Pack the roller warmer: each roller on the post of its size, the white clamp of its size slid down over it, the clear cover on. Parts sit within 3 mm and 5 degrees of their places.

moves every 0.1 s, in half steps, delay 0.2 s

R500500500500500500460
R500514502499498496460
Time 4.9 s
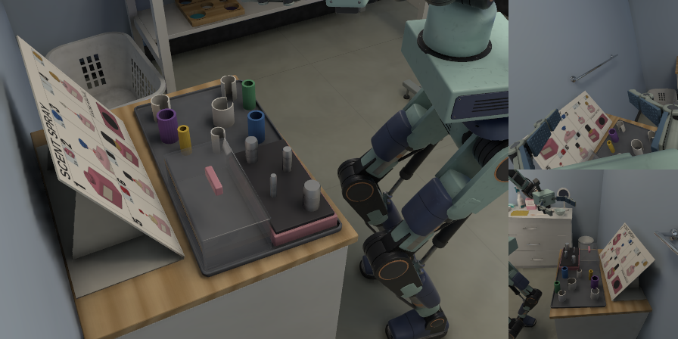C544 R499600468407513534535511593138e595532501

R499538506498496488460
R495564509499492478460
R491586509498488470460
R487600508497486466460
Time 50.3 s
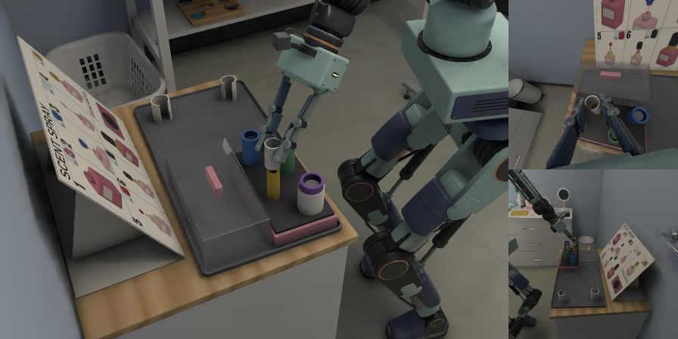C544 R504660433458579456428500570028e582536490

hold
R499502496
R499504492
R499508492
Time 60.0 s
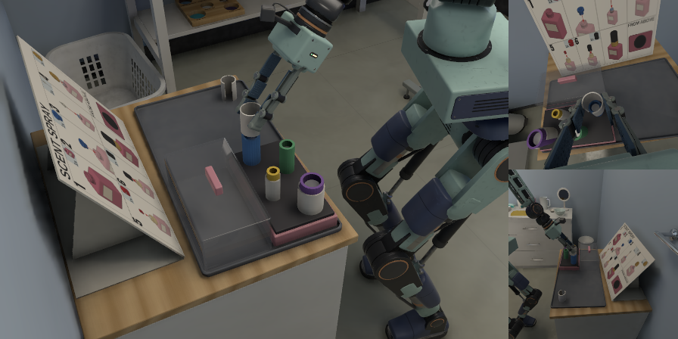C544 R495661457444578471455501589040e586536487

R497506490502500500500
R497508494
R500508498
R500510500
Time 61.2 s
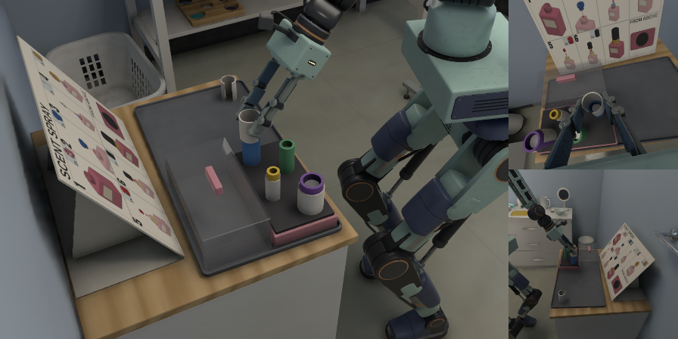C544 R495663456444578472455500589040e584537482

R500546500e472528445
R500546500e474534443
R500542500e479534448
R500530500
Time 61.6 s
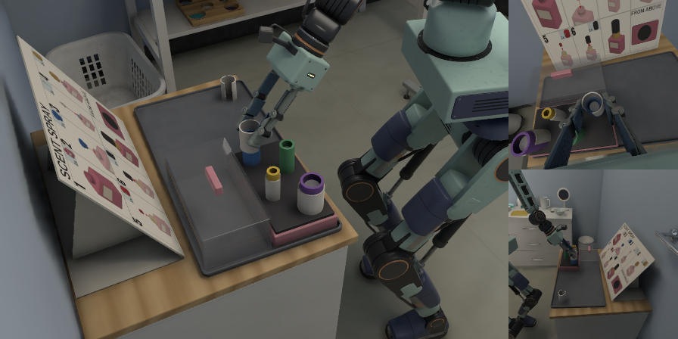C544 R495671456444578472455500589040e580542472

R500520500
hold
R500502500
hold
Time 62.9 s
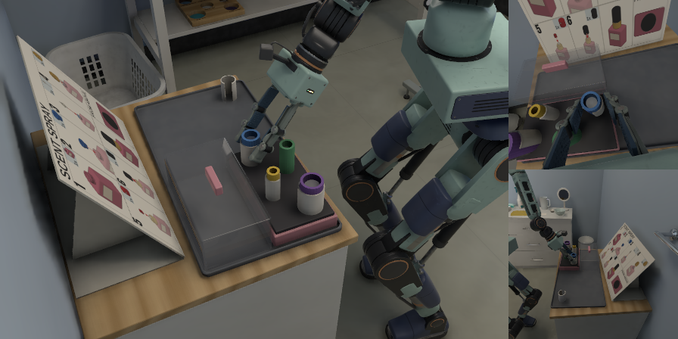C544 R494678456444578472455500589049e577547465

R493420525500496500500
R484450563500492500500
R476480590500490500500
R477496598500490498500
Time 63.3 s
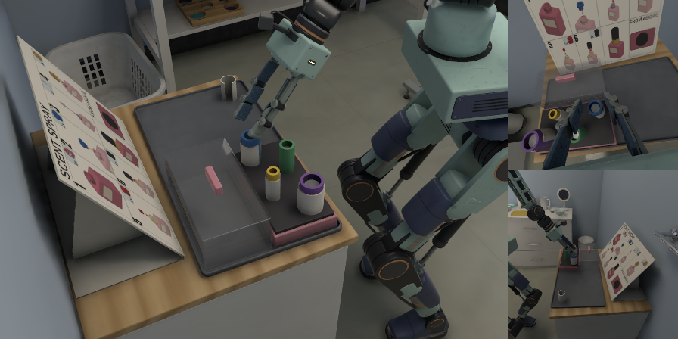C544 R494662458445578471454500589049e584536486

R477500600502488498500
R478502602502486498500
R477502600502486498500
R478504602502486500500e442518492
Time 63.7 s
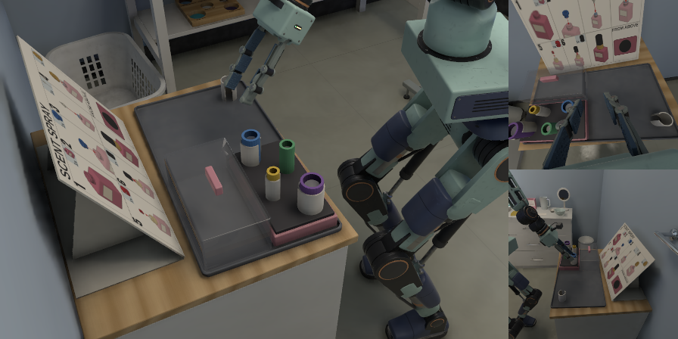C544 R489659478447578467447500585049e580535496

R477510600502486500500
R479518598502486500500
R478534594502488500500
R481554579502488500500
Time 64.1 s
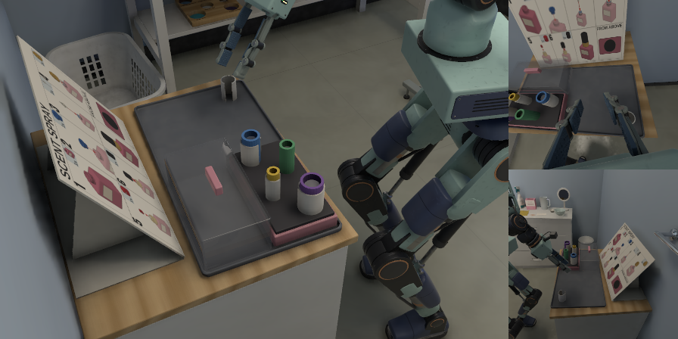C544 R485660500452579462438500579049e567539496

R485568556502490498500
R492566531500494500500
R498548512500496500500
R501522504e479518497
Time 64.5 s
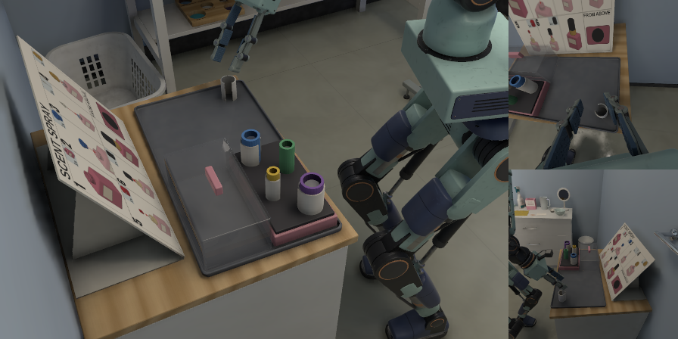C544 R481670517457580458431500572049e546550499

hold
hold
hold
R500526500
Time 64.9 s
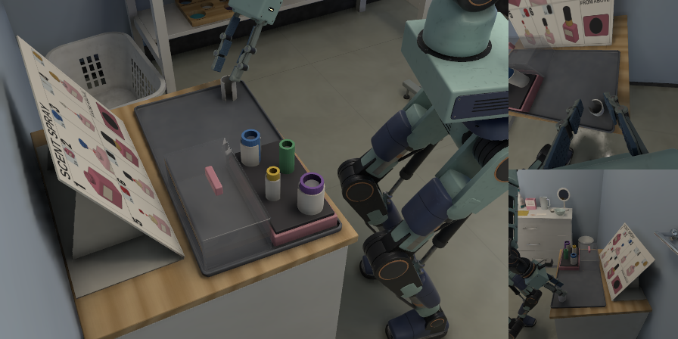C544 R480677519457580457430500571049e540555499

R500552500
R500554502
R500536500
R502518500
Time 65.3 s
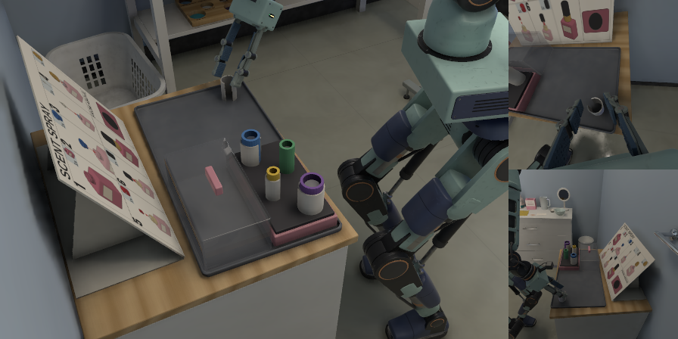C544 R480682519457580458430500571049e536558500

hold
hold
hold
R500500500500500500482
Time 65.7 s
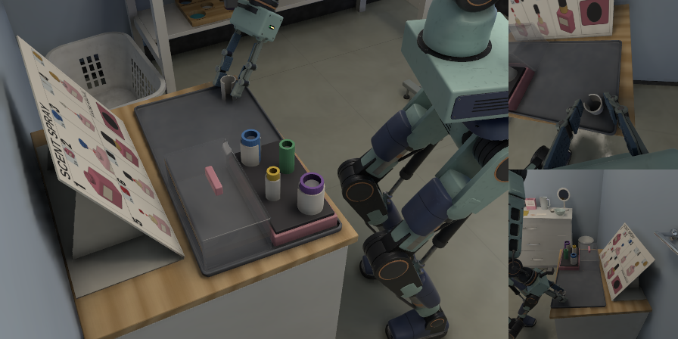C544 R481687519457580458430500571049e533561500

hold
hold
hold
hold
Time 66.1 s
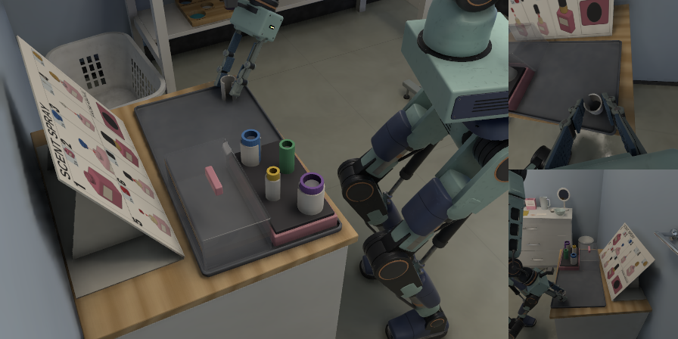C544 R481687519457580458430500571035e533561500

hold
R500486500500500500497
R501464496
R506440485500496500500
R512422472500494500500e566444481
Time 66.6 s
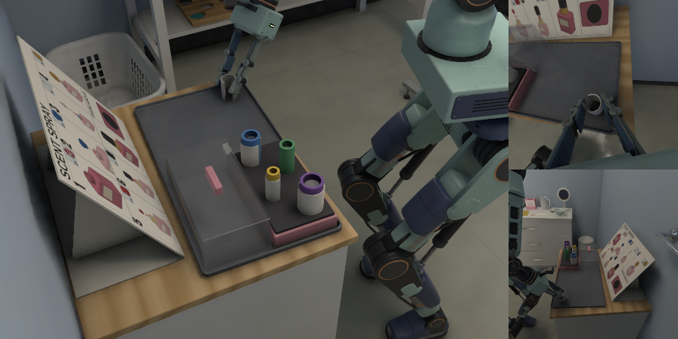C544 R481685519457580458430500571034e534561500

R520418455500494500500
R528430436500494500500
R534446423500494500500
R539460414500494500500
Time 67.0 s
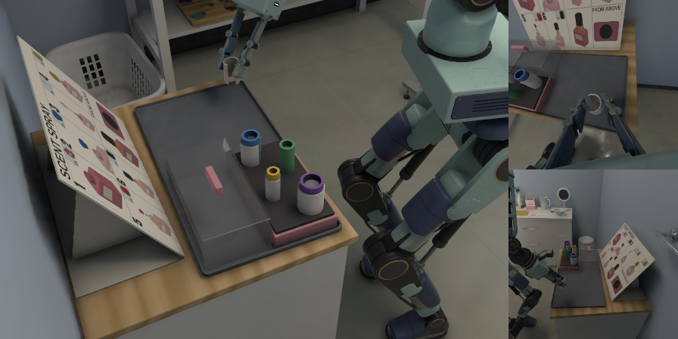C544 R484669511459580456427500569034e548549497

R540472412500492500500
R542482408498492500500
R542490406498492498500
R544496405500492498500
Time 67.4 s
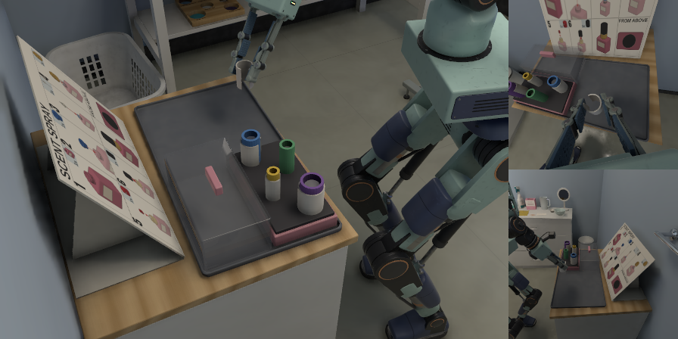C544 R492661492461580454424499565034e567539496

R542500408500492500500
R542500406500492500500
R542498406500492500500
R544498405498494500500
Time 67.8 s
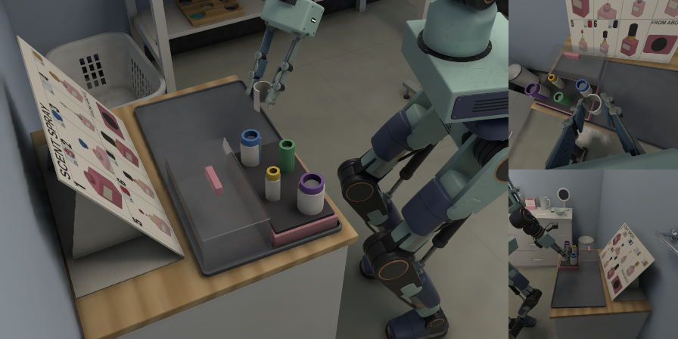C544 R501661472463580452421500561034e579535498

R539500418498496500500
R528500440
R515500464500496500500
R506500485
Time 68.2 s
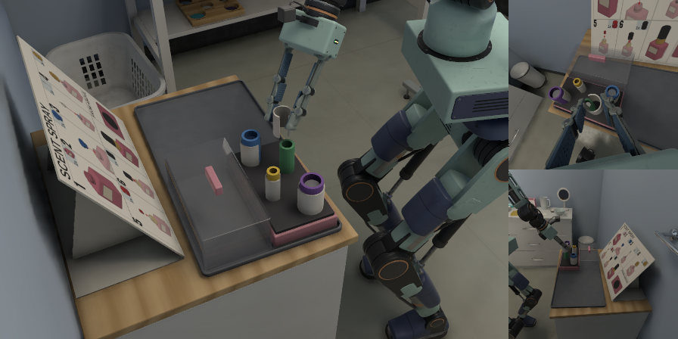C544 R510661453465580451418500558034e585534499

hold
R500498500498500498500
hold
hold
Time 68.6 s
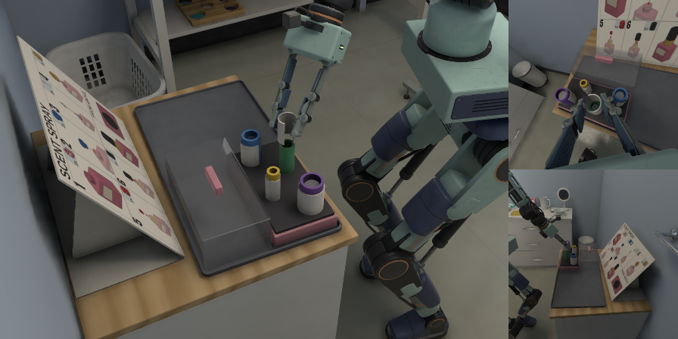C544 R511661450466580451418500557034e585534498

hold
R499504496
R499506492
R499508494
R500508498e496502482
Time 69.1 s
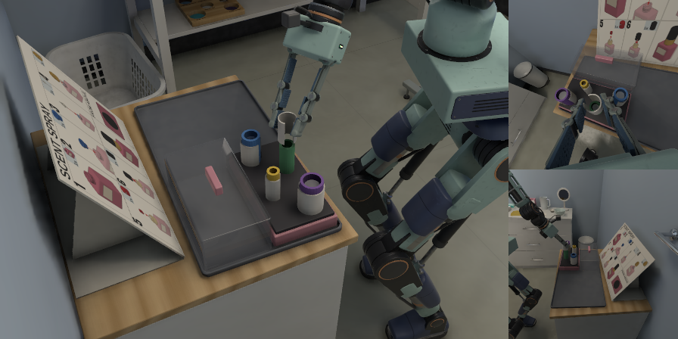C544 R511661450466580450418500557034e585534498

R500510500
R502510498
R500508502
hold
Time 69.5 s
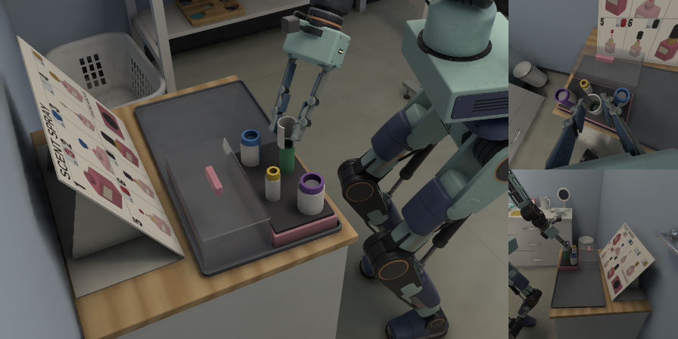C544 R511663449466580450417500556034e584534494

hold
hold
R500512500
R500528498
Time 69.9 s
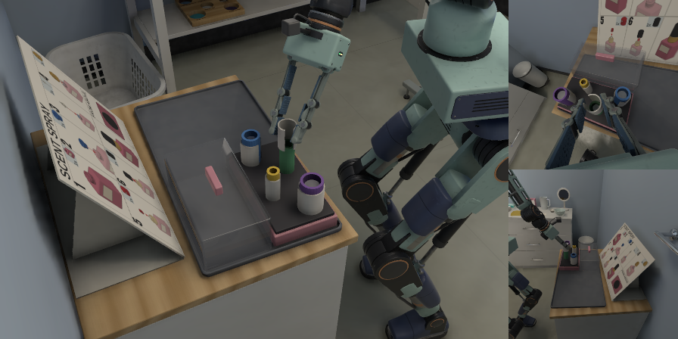C544 R511664449466580450418500557034e583535493

R500540498
R500546500
R500546502
R500542500
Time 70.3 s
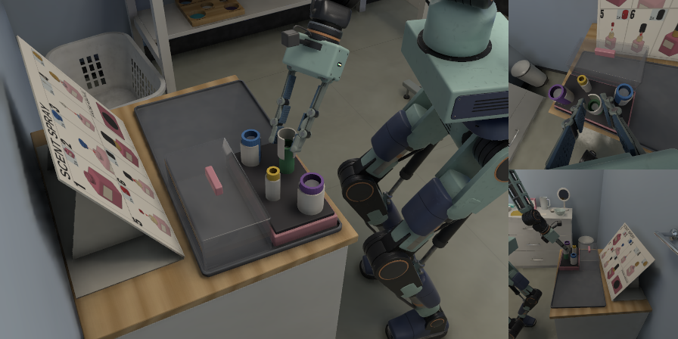C544 R511670449466580450418500557034e579537488

R500532500
R500520500
hold
hold
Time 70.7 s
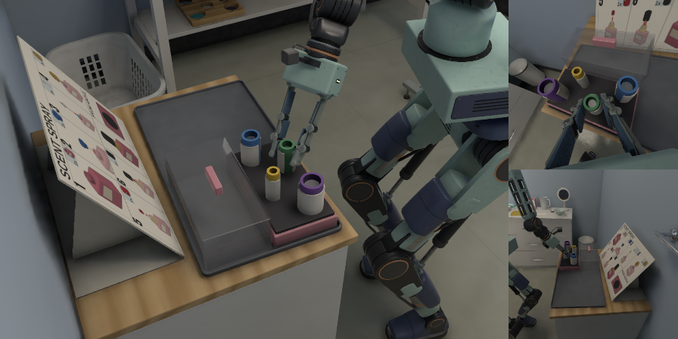C544 R511678449466580450418500557034e572542478

hold
R500500500500500500509
hold
hold
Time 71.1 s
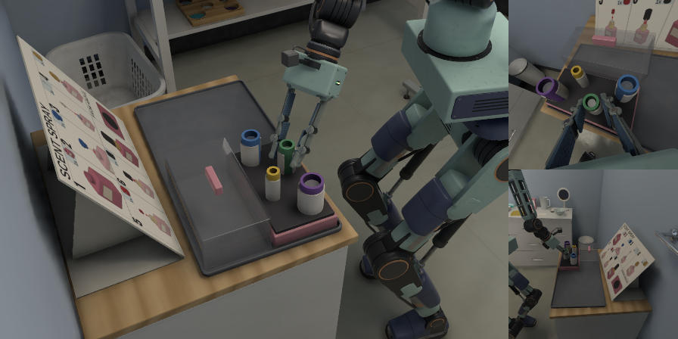C544 R511678449466580450418500557034e571543477

hold
R500490500
R500468500
R498442500500502500500
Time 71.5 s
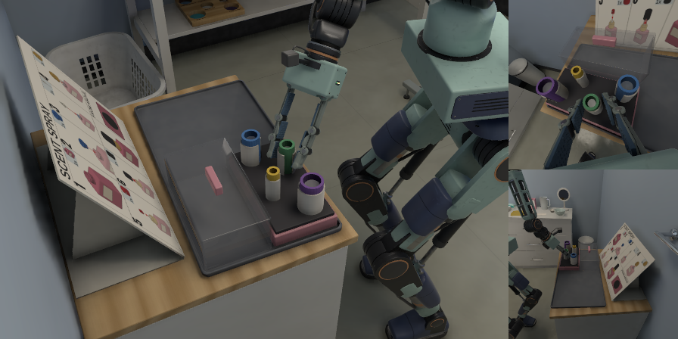C544 R511678449466580450418500557043e571543477

R497422496500506500500
R482422486500514500500
R456444472500522502500
R438470460500530502500
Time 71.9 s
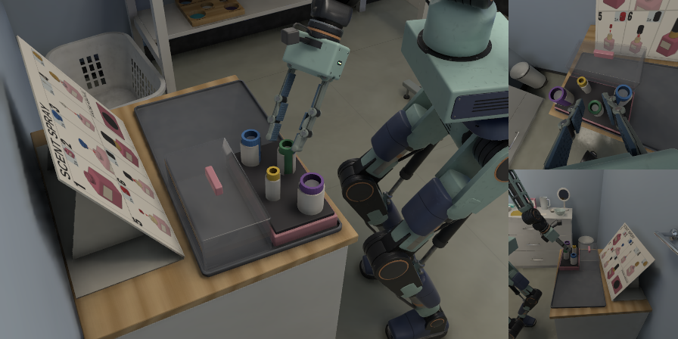C544 R510665448465580451420500559043e580536489

R438490458498532500500
R440496460498532500500
R438500462498532502500
R438500460498532502500
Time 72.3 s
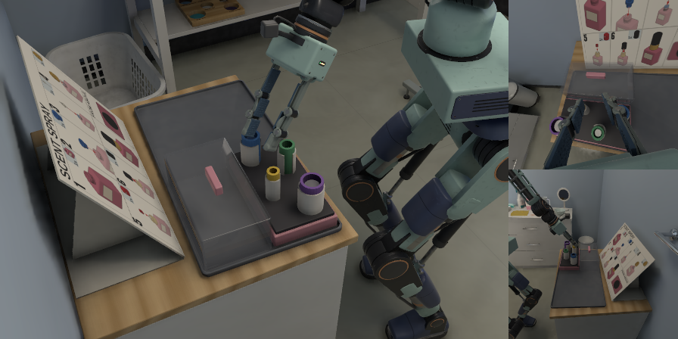C544 R498660441455580460434500575043e582536490

R436498458498532502500
R440502462498530502500
R452514470500524502500
R469516480500514502500
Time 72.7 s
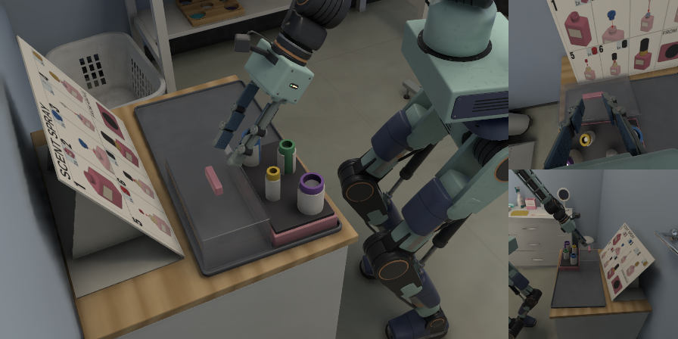C544 R484660432445579472454500589043e577540480

R486508490
R498500498
hold
hold
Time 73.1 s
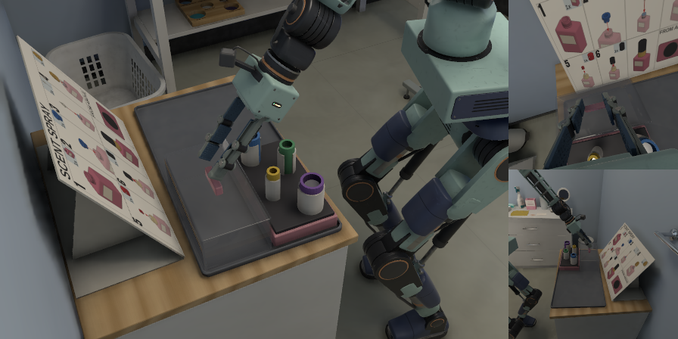C544 R479662428443578477462500593043e573544472

R500500500500500500531
hold
hold
hold
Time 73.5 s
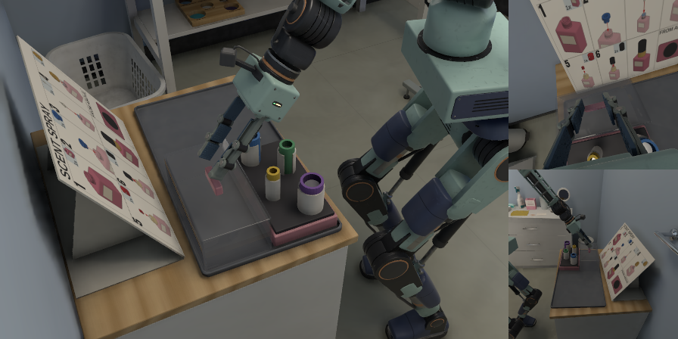C544 R479662429442578477462500593048e574544471

hold
hold
R498514500
R498534500
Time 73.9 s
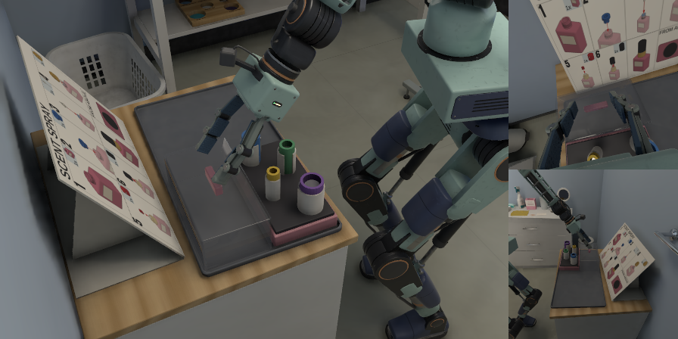C544 R479662429442578477462500593074e574544471

R500542498e519536431
R500534500500500500500e516532441
R500520500e511522464
Re506510483
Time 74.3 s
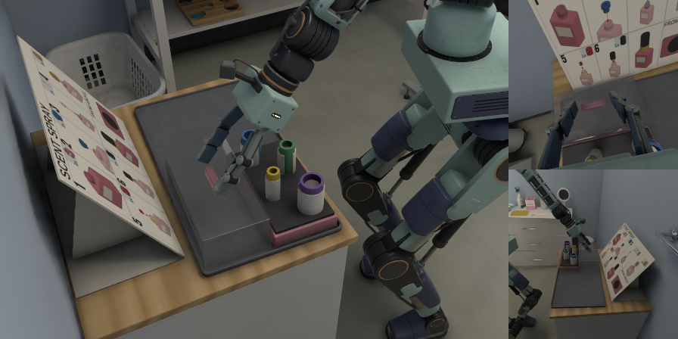C544 R479669429443579477462500593074e576549462

hold
hold
hold
R500500500500500500477
hold
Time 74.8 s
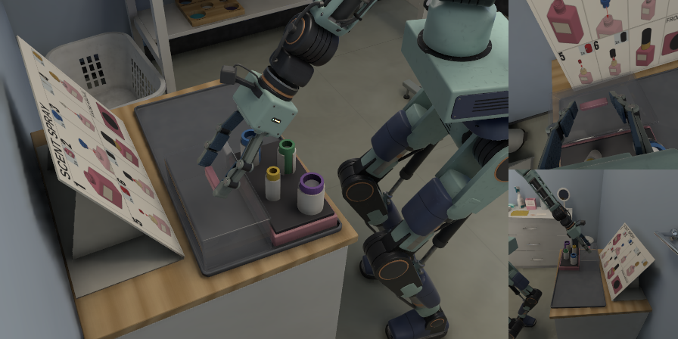C544 R479670429443578477462500593074e577552458

hold
hold
hold
hold
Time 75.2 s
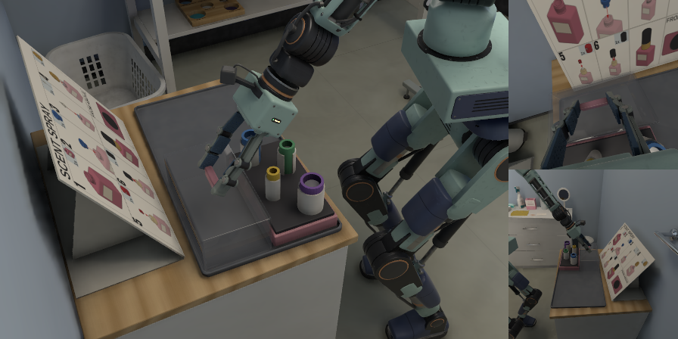C544 R479670429443578476462500593059e577552458

R500488500
R500468500
R500450500
R500440502
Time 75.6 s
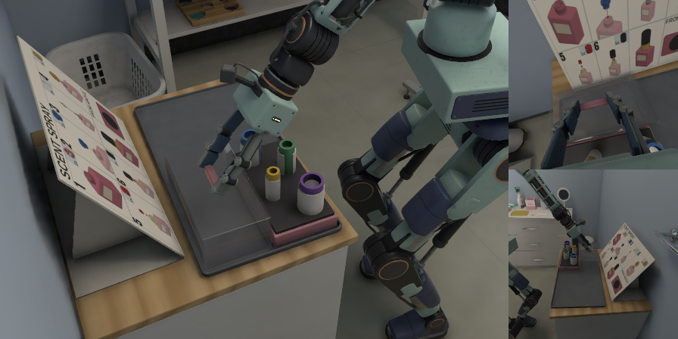C544 R479669429443579477462500593059e577551459

R500436502
R505436503
R515426504
R523412507
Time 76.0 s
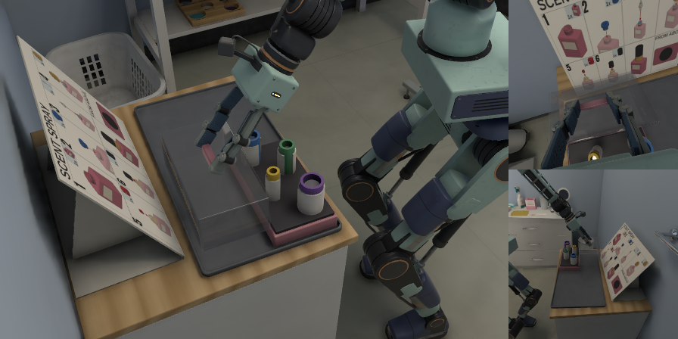C544 R479656429442579477463499593059e571542480

R538412513
R553424519
R570448527
R583476533
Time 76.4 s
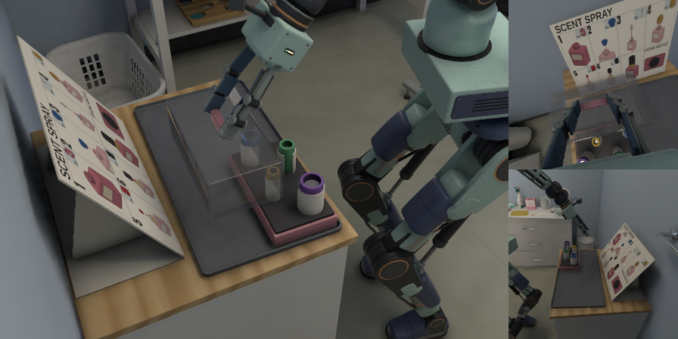C544 R485639431443578477462500593059e578536495

R583514533
R572546527
R549568520
R530578512
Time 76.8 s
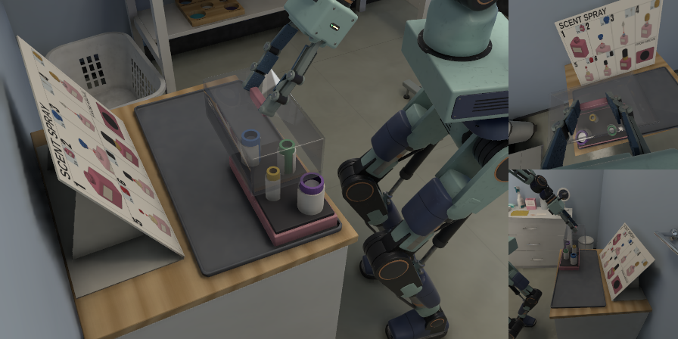C544 R502636438442578476462500592059e594532504

R519580506
R510576503
R506560501
R504544499
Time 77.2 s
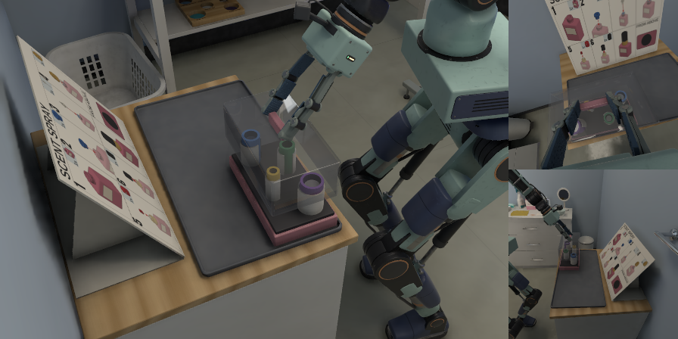C544 R508652441442578477462500592059e590533501

R502524500
R500510500
hold
hold
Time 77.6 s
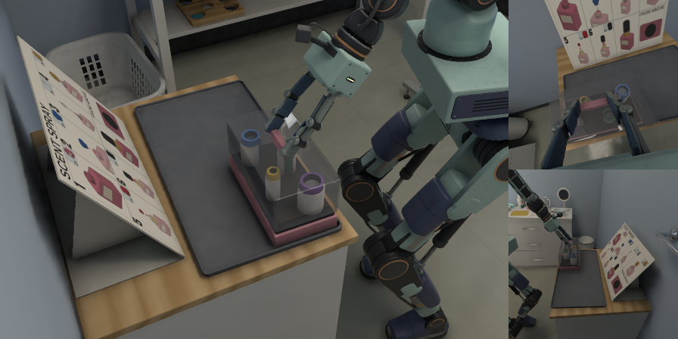C544 R509661441443579477462500592059e582534496

hold
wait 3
R500502502
R500506502
R500510500
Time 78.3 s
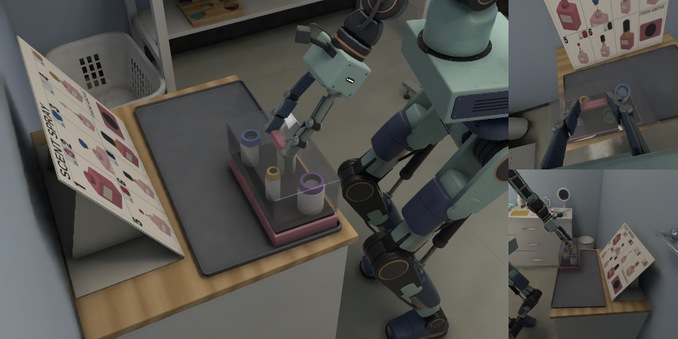C544 R509661441443579477462500593059e582534496

R500510500
R500506500
hold
hold
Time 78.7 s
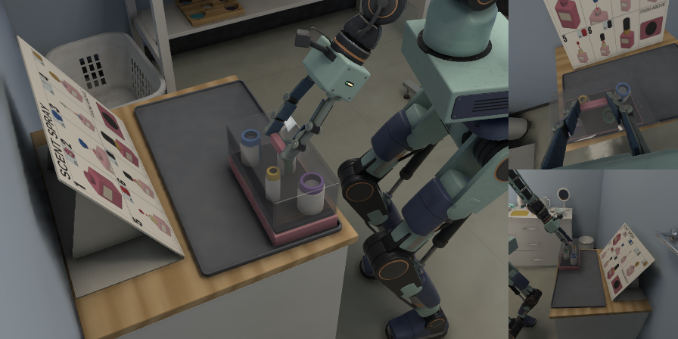C544 R508663441443579477462500593059e580535495

R500502500
R500506500
hold
hold
hold
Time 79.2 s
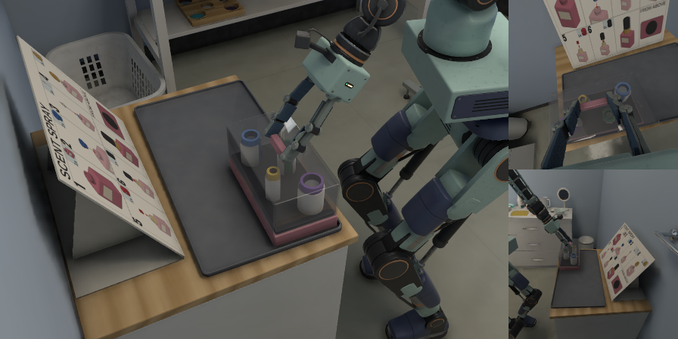C544 R508663441443579477462500593059e579535495

R500500500500500500516
hold
hold
hold
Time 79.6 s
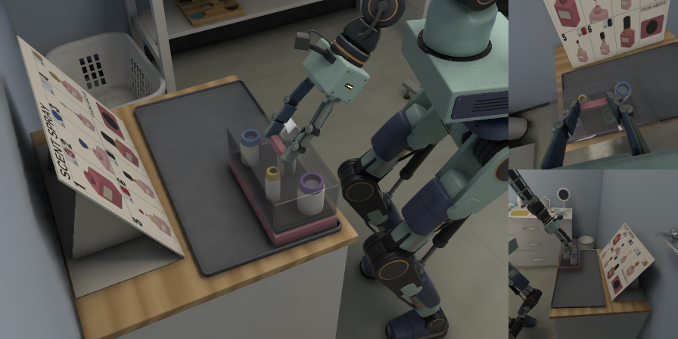C544 R508664441443579477462500592063e579535495

hold
hold
Re507500495
hold
Re509500493
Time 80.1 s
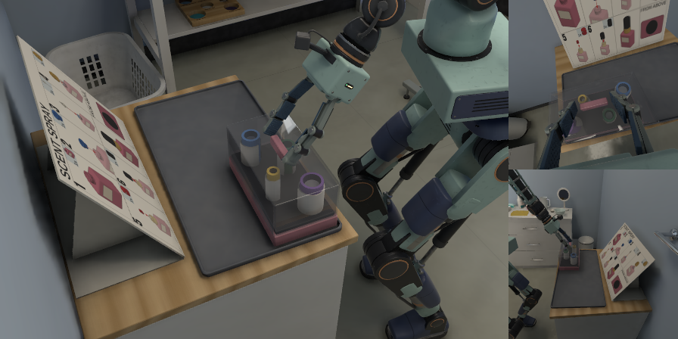C544 R508664441443579477462500592076e579535495

hold
R500484500
R498462500
R500442500
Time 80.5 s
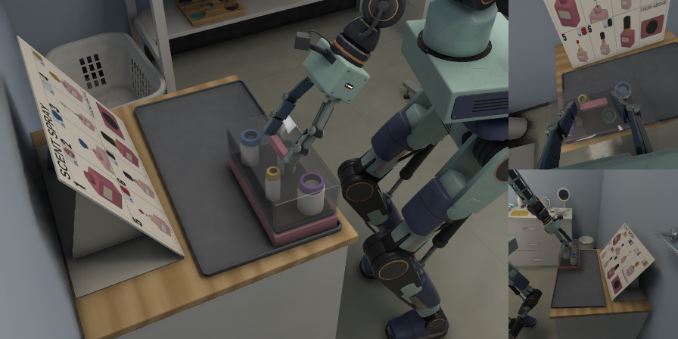C544 R509664441443579476462500592076e580535493

R502432500
R504424501
R511420505
R523424509
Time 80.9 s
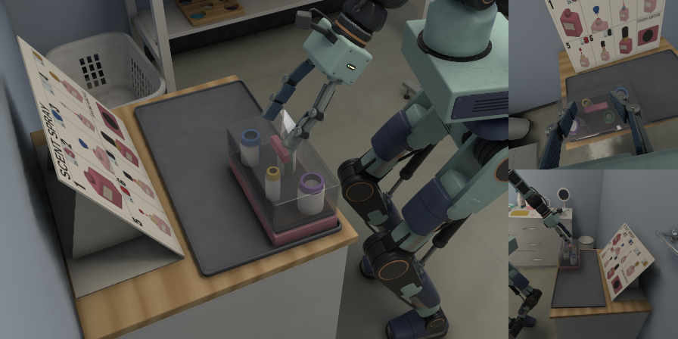C544 R508652441443578477462500593076e590533500

R541430517
R553444521e558504569
R554468523
R541490519
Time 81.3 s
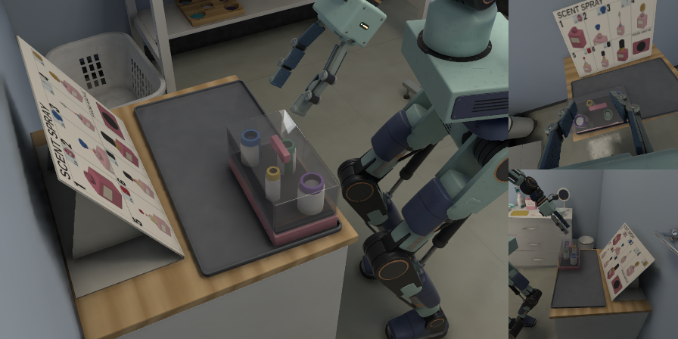C544 R513636443443578476462500592076e604532512

R521500509
hold
hold
hold
